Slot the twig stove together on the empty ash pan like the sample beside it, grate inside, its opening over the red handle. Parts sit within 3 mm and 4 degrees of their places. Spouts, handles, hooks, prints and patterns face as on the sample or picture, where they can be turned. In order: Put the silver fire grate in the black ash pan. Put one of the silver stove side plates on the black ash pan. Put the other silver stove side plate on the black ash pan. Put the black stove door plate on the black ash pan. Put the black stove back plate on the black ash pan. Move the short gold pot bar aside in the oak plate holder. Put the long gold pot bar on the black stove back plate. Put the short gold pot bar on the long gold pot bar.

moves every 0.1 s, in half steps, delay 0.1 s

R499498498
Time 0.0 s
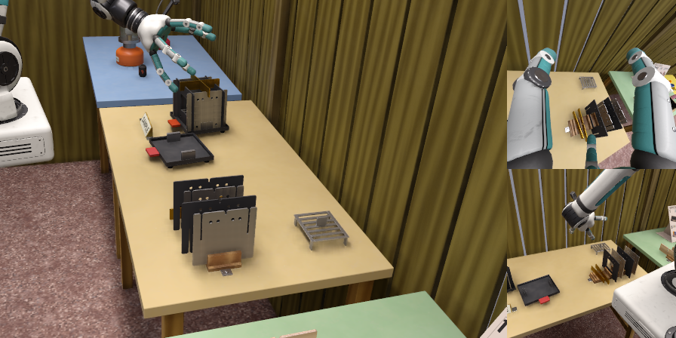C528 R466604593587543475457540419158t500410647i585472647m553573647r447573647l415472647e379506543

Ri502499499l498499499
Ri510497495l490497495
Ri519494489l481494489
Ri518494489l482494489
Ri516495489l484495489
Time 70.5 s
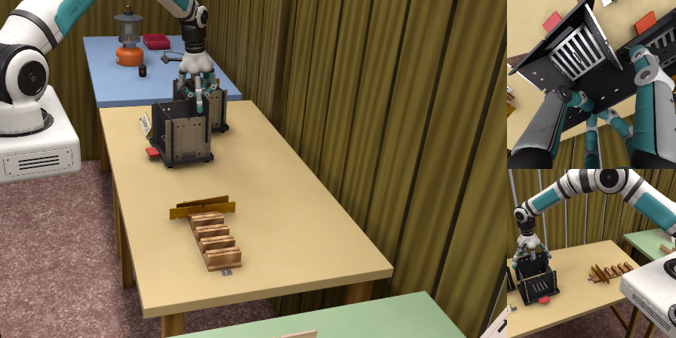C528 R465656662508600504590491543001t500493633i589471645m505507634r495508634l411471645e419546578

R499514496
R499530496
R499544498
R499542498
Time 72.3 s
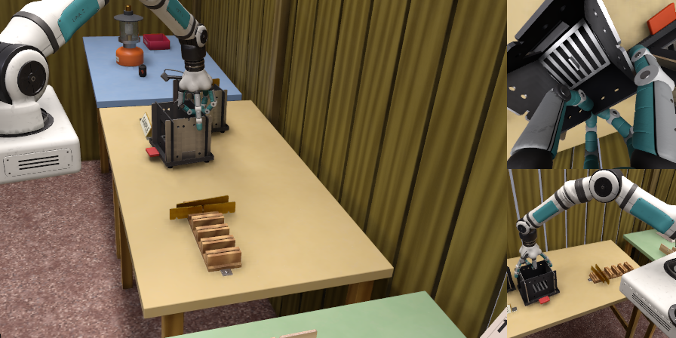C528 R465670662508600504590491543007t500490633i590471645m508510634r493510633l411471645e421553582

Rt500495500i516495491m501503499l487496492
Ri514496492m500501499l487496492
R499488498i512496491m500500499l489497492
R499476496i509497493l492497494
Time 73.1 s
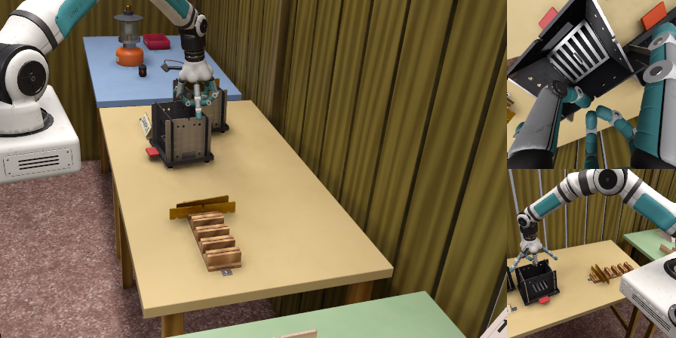C528 R466659657510599503593490535014t500485633i612464630m508512633r491512633l389464631e420544577

R517476426497536497500l498499498
R518484422495536496500
R519490420495536496500
R519492420497536497500
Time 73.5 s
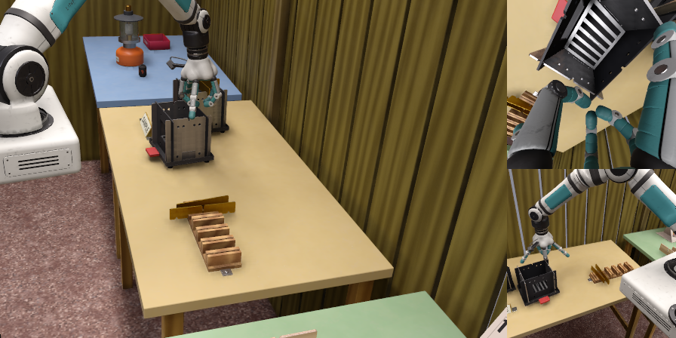C528 R471656640512599497599488509014t500485633i612464629m508512633r491512633l387463629e420535570

R517496420497536497500
R516500421495534496500
R516502421495534496500
R516506423495536496500
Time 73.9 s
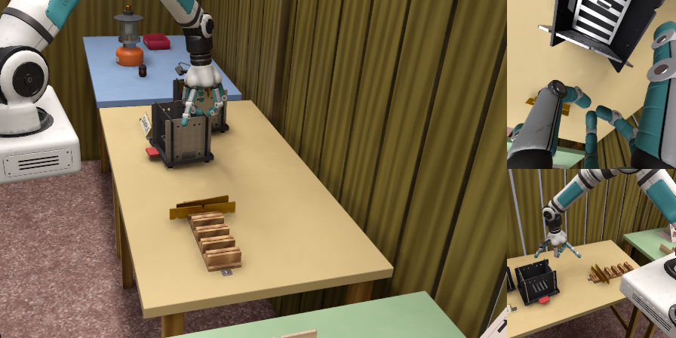C528 R474656623513599491597486482014t500485633i612464629m508512633r491512633l387463629e421530563

R516510423495536496500
R515514425495536494500
R513518425495534494500
R513520427495534494500
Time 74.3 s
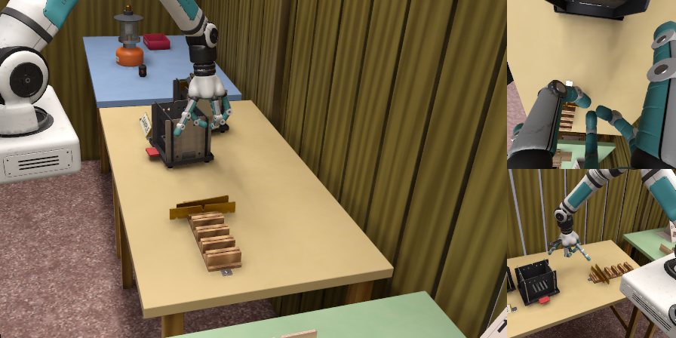C528 R478659606512598484588482457014t500485633i612464629m508512633r491512633l387463629e424528558

R512524429495536494500
R512530431495536494500
R509534432495534494500
R509538434495534494500
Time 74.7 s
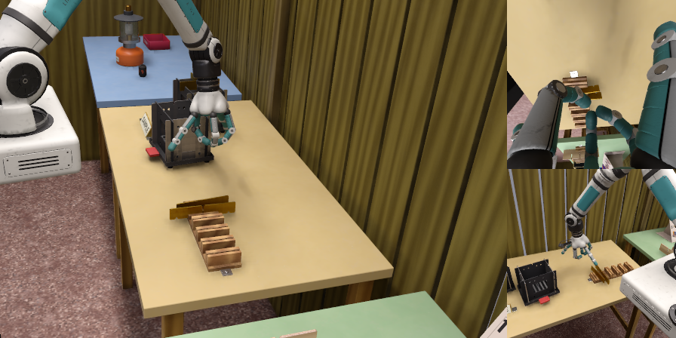C528 R481666591511597477572477435014t500485633i612464629m508512633r491512633l387463629e428529556

R510544436493534494500
R509548440493534494500
R507550446496534493500
R505552454496532493500
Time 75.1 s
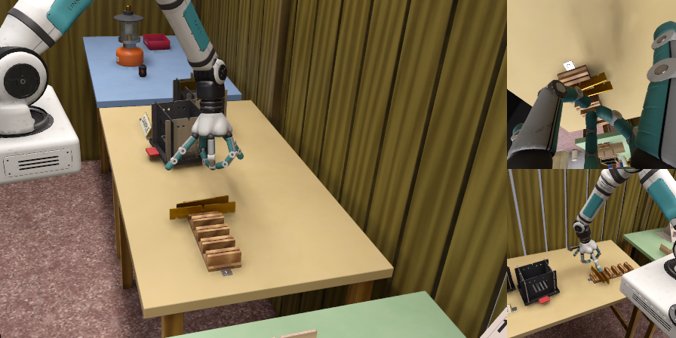C528 R483677578508595471551471419014t500485633i612464629m508512633r491512633l387463629e434534556

R504552466495524494500
R502550480497514495500
R499540489
R499524496500502500500
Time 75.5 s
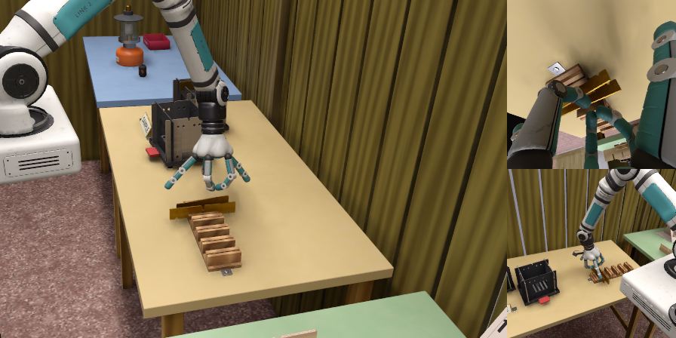C528 R483688573507594467540467414014t500485633i612464629m508512633r491512633l387463629e440541559

R501510498
R499502498
hold
hold
hold
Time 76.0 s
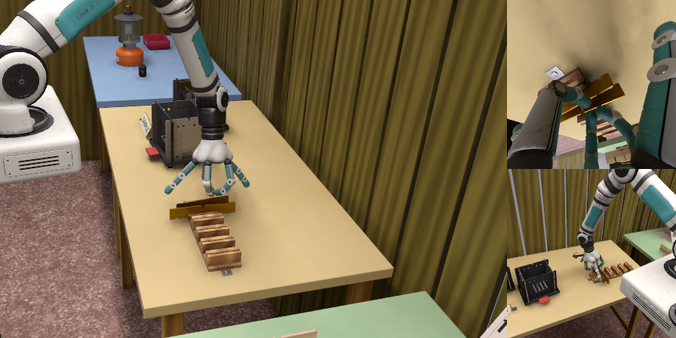C528 R483690573507594467539467414014t500485633i612464629m508512633r491512633l387463629e440542559

hold
hold
R500500500
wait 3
R499504496
R499512496
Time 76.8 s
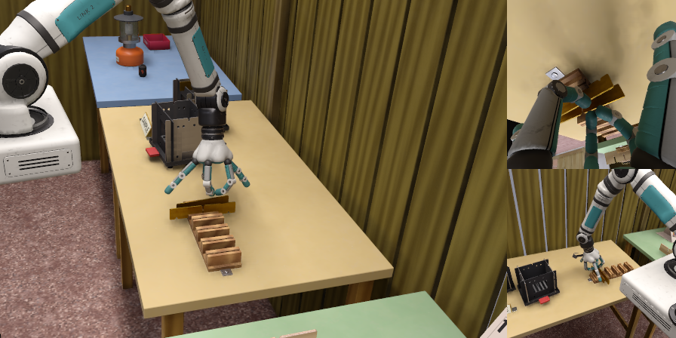C528 R483690573507594467539467414014t500485633i612464629m508512633r491512633l387463629e441543559

R501518496
R499520496t500502500m499498500r502498500
R499518498t500505500m497496500r503496500
R501514498r503495499
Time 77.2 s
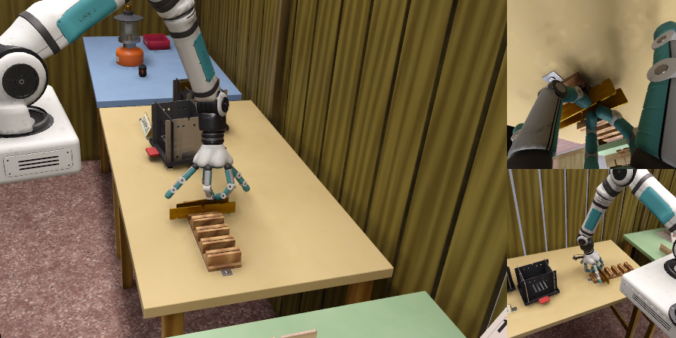C528 R483694573507594467539467414012t500486633i612464629m508511633r492511633l387463629e442546561

Rt500505500m497496500r503495499
R499500498t500505500m497496500r504495500
Rt500500499m496495501r501500500
Rt500504496i500500501m497497496r504497496l501500501
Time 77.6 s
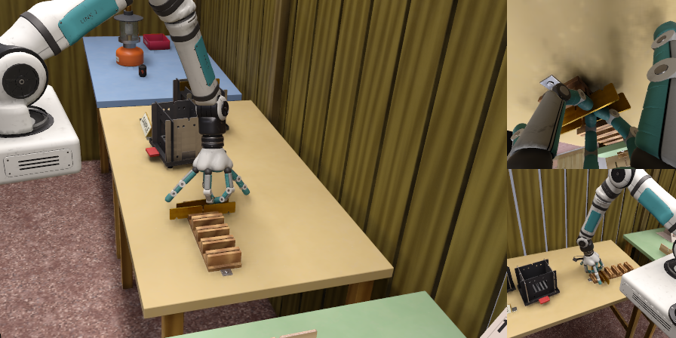C528 R483696573507594467539467414003t500491634i612464629m506508634r493507635l387463629e443547561

Rt500511489i498500502m493491489r508491489l504501504
Rt500518484i495501505m489487483r512486484l506502505
Rt500519483i494502505m488485482r512485483l506502505
R499492498504502499500i494502505l506502505
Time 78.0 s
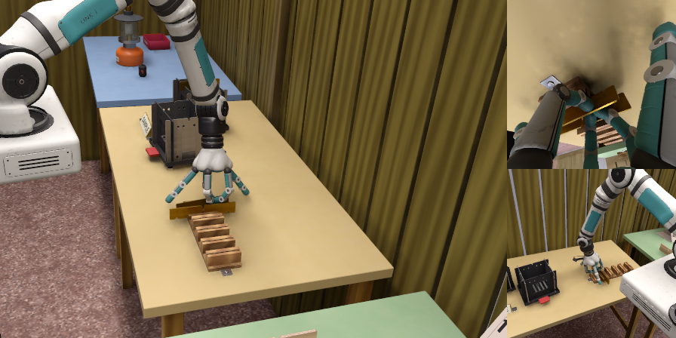C528 R483696573507594467539467414002t500492632i610464632m506507633r494507633l392465633e443547561

R499488498506504502500i494502505r512484482l506502505
R499484496508504502500i494502505l506502505
R501482496510504503500i494502504l506502504
R501480498511504505500i494502504l504502503
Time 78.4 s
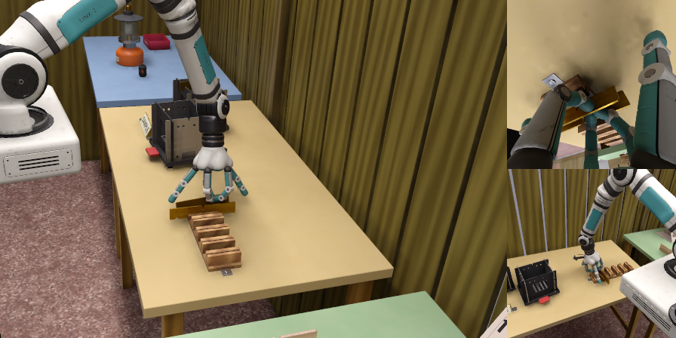C528 R483694573505596472537472412001t500492632i603466638m505507633r494507633l398467638e442544558

R499480498511504505500
R498486501509504505500i494502504m488484481l504501502
R496492505509504505500
R495496509509506505500
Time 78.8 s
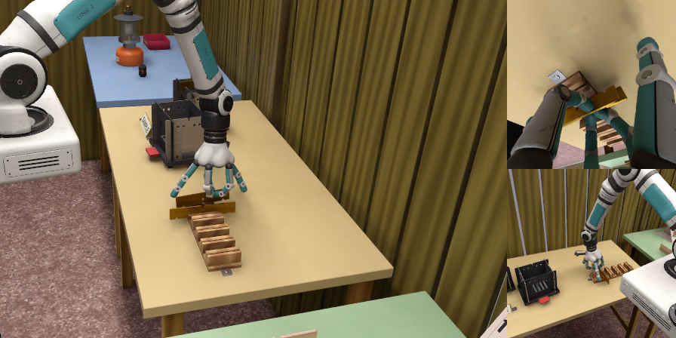C528 R483691573501598479536480409001t500492632i597469642m505507633r494507633l403468641e442541555

R493498509510506503500l504501502
R493500510510504503500
R495502511509504505500t500517484r512483481l504502502
R496506507507504504500
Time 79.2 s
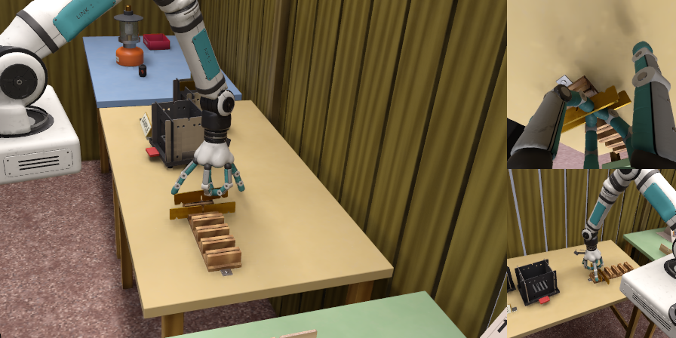C528 R482691576498599486532487406001t500492632i594469644m505507633r494507633l407469643e443541554

R497508503506502502500l503501501
hold
hold
hold
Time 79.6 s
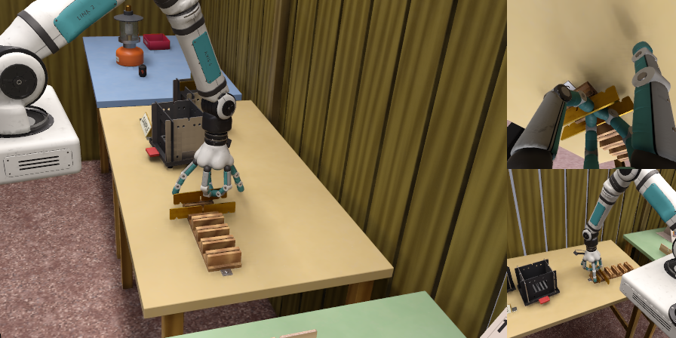C528 R481692577496599489531491405001t500492632i594469644m505507633r494507633l410471645e443541554

R499500498499498502500
R498504499497498503500
R500508500497500503500
R498512499
R499512498
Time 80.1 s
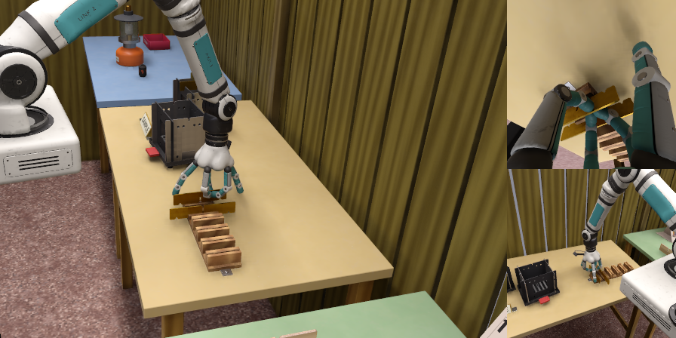C528 R481694578494599487532490406001t500492632i594469644m505507633r494507633l411471645e445544555

R499512498500498500500
Rt500517485m489483480
hold
hold
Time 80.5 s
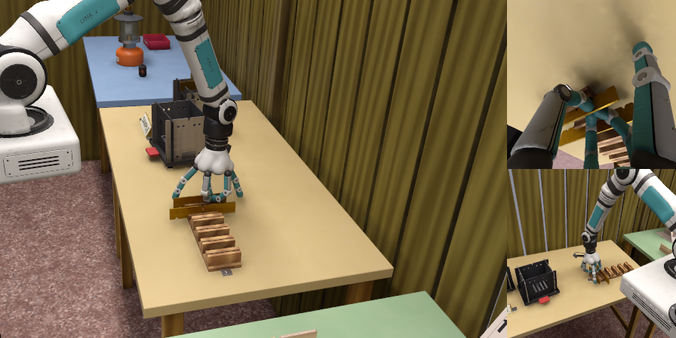C528 R481696578495599487533490406001t500492632i594469644m505507633r494507633l411471645e445545556

Rt500509493m494491491r507490491
Rt500500499m500499500r500499500
Rt500499500m500501500r500501500
Rt500499500m500501500r499501500
Rt500499500m500501500
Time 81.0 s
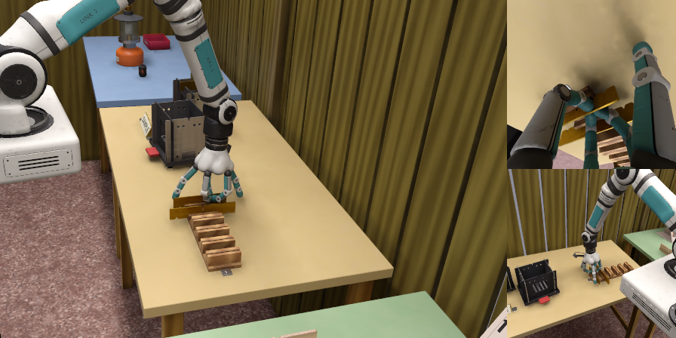C528 R481696578495599487533490406004t500491632i594469644m507508634r493508634l411471645e445545556

Rt500499499m500501499r500501499
Rt500495499i501500499m502504499r498503499l498500499
Rt500495500i510497493l489496494
Ri511496492r499503500l487496492
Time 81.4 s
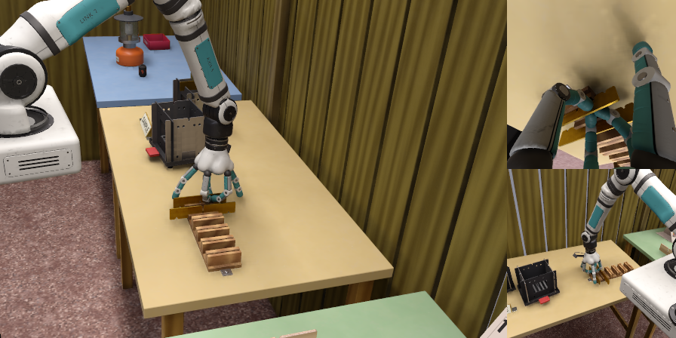C528 R481696578495599487533490406009t500488631i594469643m508510633r492510633l410471644e445545556

R501492498i513496491m501501500l487496492
R501484498i511496491l488496492
R497474495i508497493l491497493
R495460488502500499500l493498494
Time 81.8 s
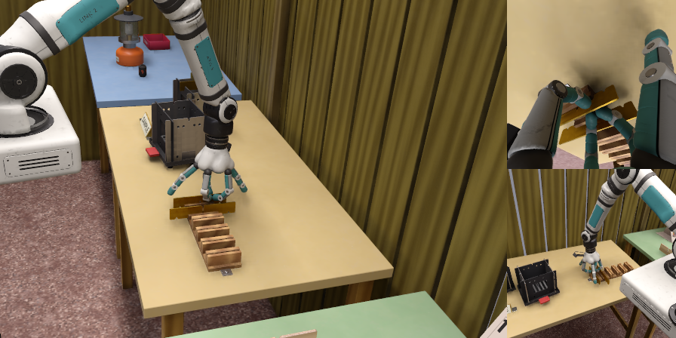C528 R481694578495599487533490406014t500486632i609465633m509512633r491512633l393465634e444543555

R492456471507502498500i503499497
R483468443514502496500
R482486432517502492500
R485500444514502494500
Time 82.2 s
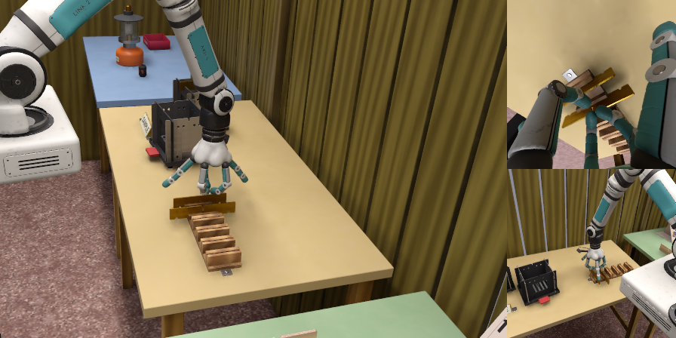C528 R479687569497600495532496405014t500486632i612463629m509512633r491512633l392465633e441533546

R490510464509502496500
R496516484
R499512498
R498504499
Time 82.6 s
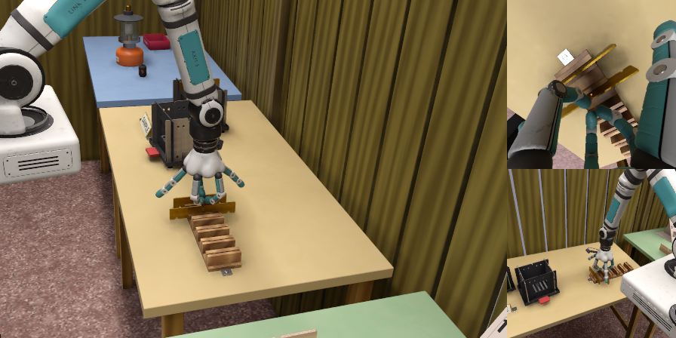C528 R477689563500600500531500405014t500486632i613463629m509512633r491512633l392465633e443533543

hold
hold
R501506498500498500500
R501512498
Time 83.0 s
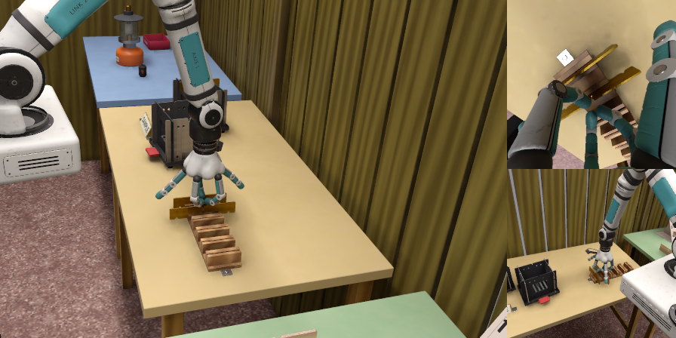C528 R477690563500600500531500405014t500486632i613463629m509512633r491512633l392465633e443534544

R498520499
R498524499t500501501m499498500r501498500l495498496
R499522498t500504501m497495500r503496500
R499514496t500505500
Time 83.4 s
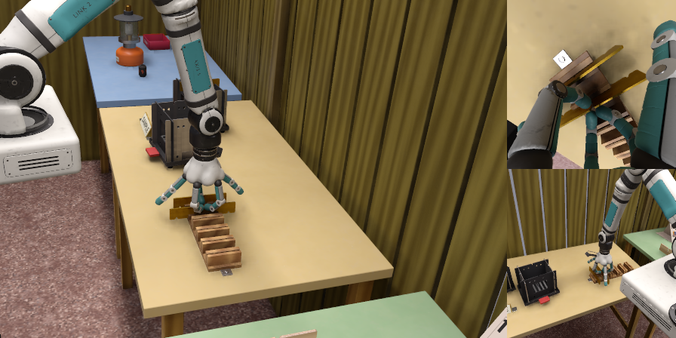C528 R477695564500600500531500405011t500487633i613463629m508510633r492511633l389464631e446537545

R499508496t500505499m496495499r503495499
Rt500505499m495495500r504495499
Rt500505500m499499499r504495501
Rt500503497i500500501m497496495r503497496
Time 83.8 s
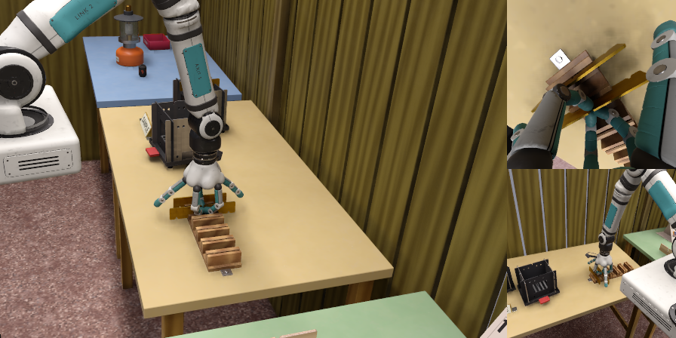C528 R477696563500600500531500405003t500492633i613463629m506508635r494508635l387463629e447538545

Rt500510490i497501503m492490488r507491489l505502504
Rt500516483i494502505m488485483r511486482l506502505
R500496500t500517483i494502505m487483482r512484481l506502505
R498490501496500499500t500517483i494502505l506502505
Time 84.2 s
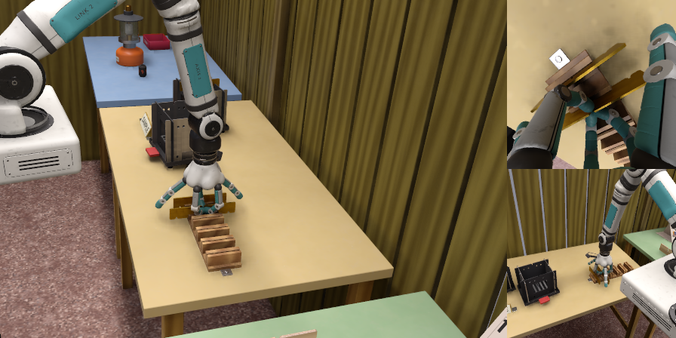C528 R477697563500600500531500405002t500493631i608465633m506508633r494508634l392465633e447538546

R498484501492500498500i494502505r512483481l506502505
R498468501491498495500i494502505l506502504
R496452505489496495500i494502504l506502504
R491440523492484498500i494502504l506502504
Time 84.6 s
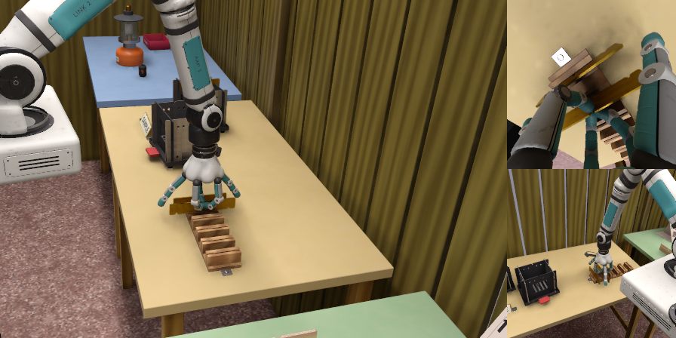C528 R477690564503600493533492406002t500493631i601467638m505508634r494508634l400467639e442534547

R486436542498472499500i494502504l507502504
R485442554500466500500i494503504l507502504
R483450558500464500500i494502503l507502504
R482454562502464501500
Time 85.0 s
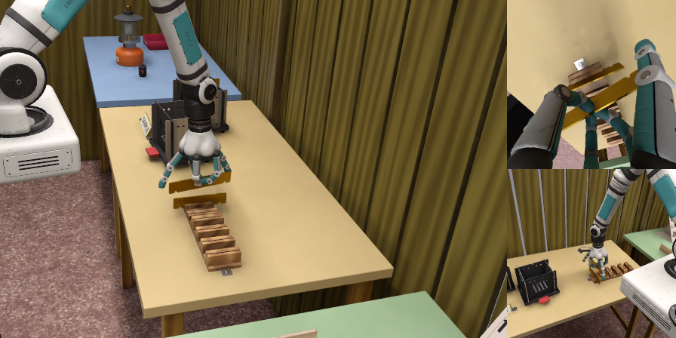C528 R474678575505600492555491417002t500493631i594469643m505508634r494508634l407470643e432527548

R482454563502464501500i497501502m489482481l504501502
R480456563502464501500i497501502
R480460563501464502500
R481460565500464500500i499500500
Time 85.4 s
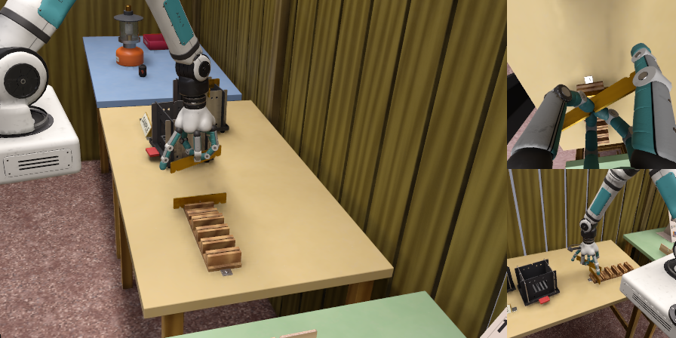C528 R470669590506600495576492435002t500493631i590470645m505508634r494508634l411471645e424523551

R481462565500464500500
R481462565502464501500
R481464565502466501500i499501500r512483480
R481466565502466501500
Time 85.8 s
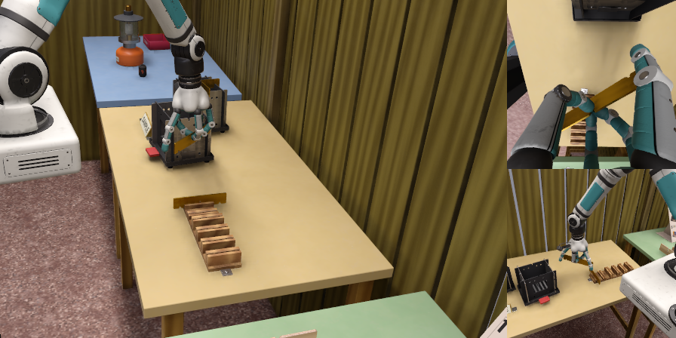C528 R466661606508600497591492459002t500493631i590470645m505508634r494508634l411471645e419522554

R481466567500464500500
R481466567500464500500
R481468567502464501500
R481470567502464501500
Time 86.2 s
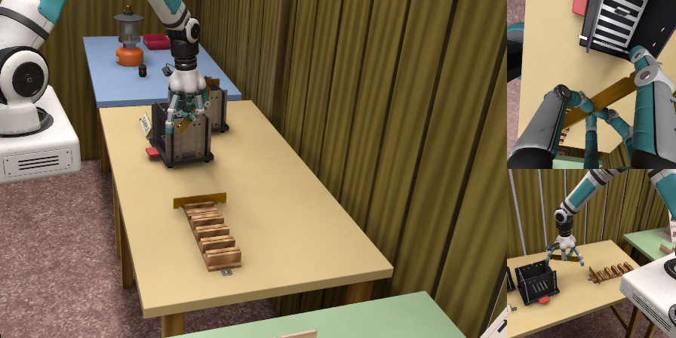C528 R462654622508600499599492486002t500493631i589471645m505508634r494508634l411471645e415523558

R480472569500464500500
R480474571500466500500
R480478571500466500500
R478484571501464498500
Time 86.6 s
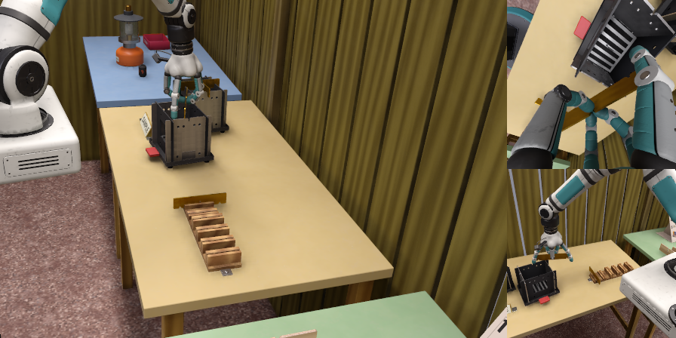C528 R457649638508600501599492513002t500493631i589471645m505508634r494508634l411471645e413527564

R480488571502464499500
R481500567502466501500
R483516558500468500500
R490532537501478498500
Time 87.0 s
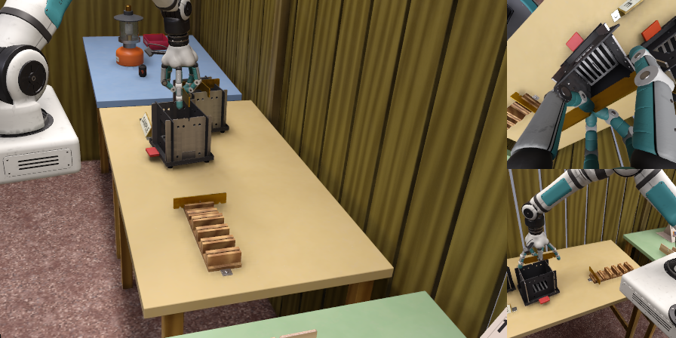C528 R453650654508600503592492539002t500493631i589471645m505508634r494508634l411471645e413534572

R495540517502490499500
R497534503
R499520498
R499508496500500500500
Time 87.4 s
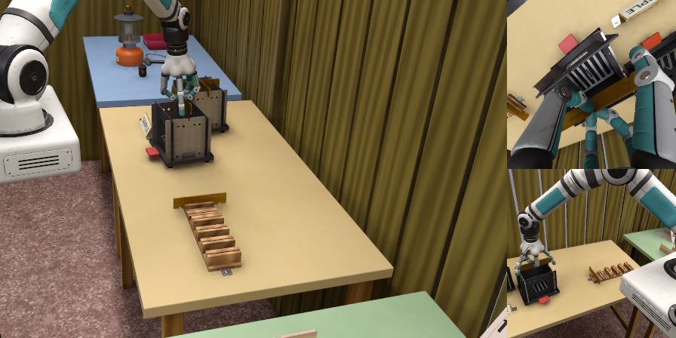C528 R452658656508600504590491543002t500493631i589471645m505508634r494508634l411471645e413538575

hold
Rt500517484m490481481
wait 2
R501502498502500499500
R501510498
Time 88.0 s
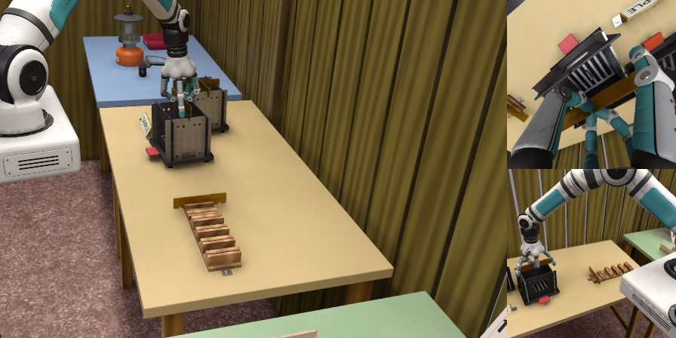C528 R453658656509600504590490543002t500493631i589471645m505508634r494508634l411471645e413539576

R501514496502500499500
R501516496
R499516496
R497514497
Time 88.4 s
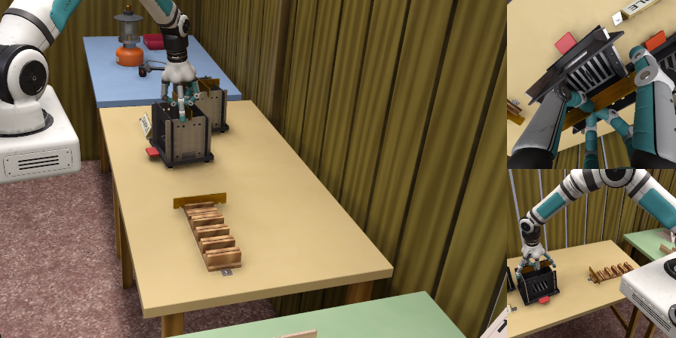C528 R453663656509599505590490543002t500493631i589471645m505508634r494508634l411471645e414540577

R499512498
R501512498
hold
hold
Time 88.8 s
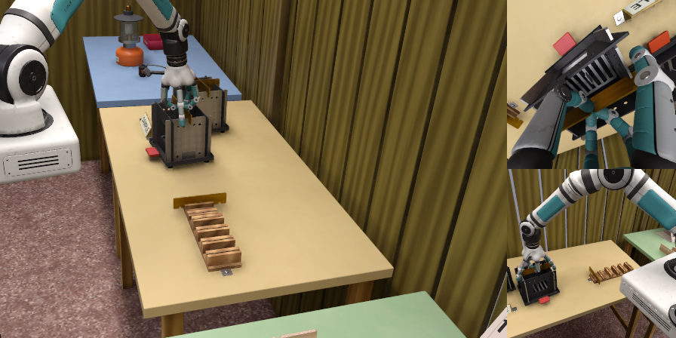C528 R453665656509599505590489543002t500493631i589471645m505508634r494508634l411471645e414541577

Rt500513489m492485487r509486485
Rt500505497m497494496r503495496
Rt500499500m500500501r500501500
Rm500501500
Rt500499500m501501500r500501500
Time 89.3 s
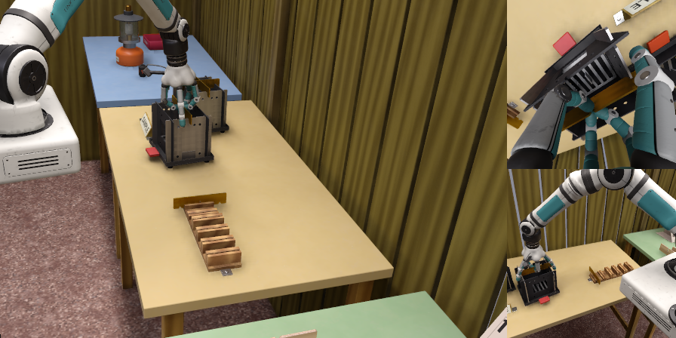C528 R453665656509599505590489543003t500492632i589471645m506508634r493508634l411471645e414541577

Rt500499500m501501499r500501499
Rt500497500m501503499r499503499
Rt500494500i508497496m502504499r498504499l492498496
Ri513496493r499503499l485495491
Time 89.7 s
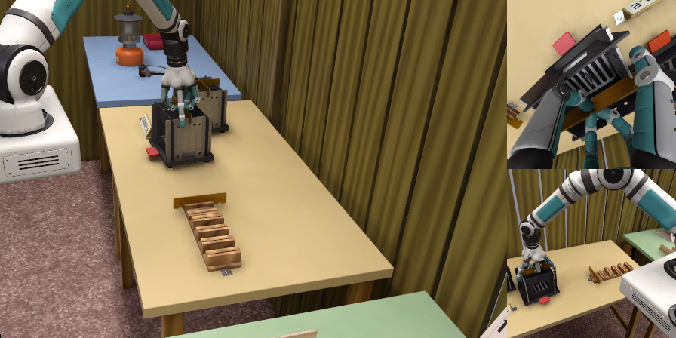C528 R453665656509599505590489543008t500490632i589471645m507510633r492510634l411471645e414541577

Rt500497501i513496492m501501500l484495490
R499494498i513496491l487496491
R499484498i511496492l490497492
R499472496500502500500i508497494m500500499l493498494
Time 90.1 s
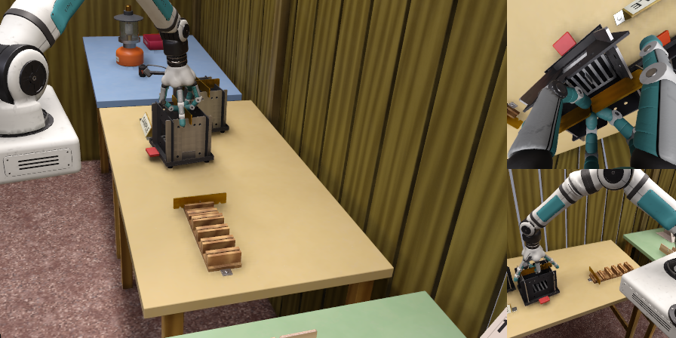C528 R453664656509599505590489543014t500486633i605466636m509512633r491512633l394465635e414541577

R502456486500508500500i506498495l495498496
R508446473500514500500
R515458454499524502500
R520478439499532504500
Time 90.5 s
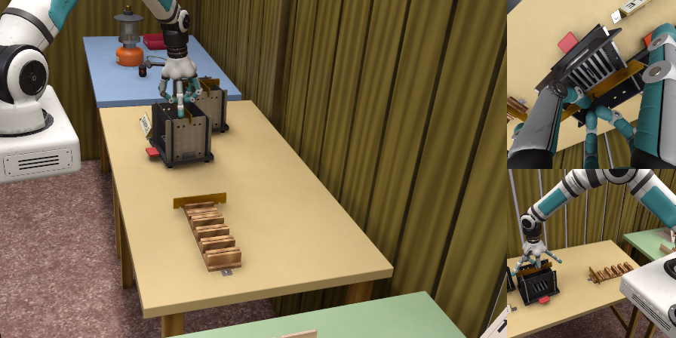C528 R454655652509599505593490535013t500486633i612464630m509512632r491512633l387463629e414534572

R524492432499536504500
R524500430497538503500
R525504428497538503500
R524506430497536503500
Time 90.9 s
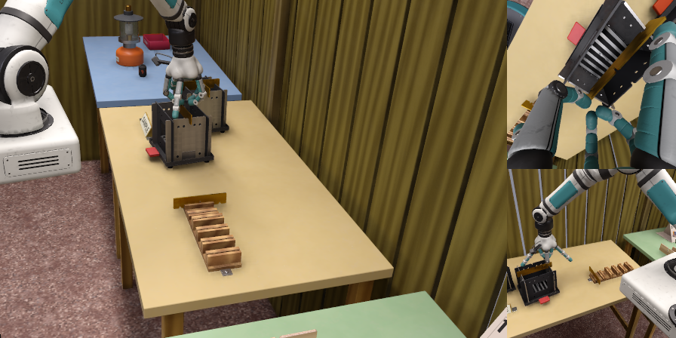C528 R459654638507600501599493508013t500486633i612464630m509512632r491512633l388463629e416529565

R524508430498536501500
R524512430498538501500
R524514432497538503500
R522516431497536503500
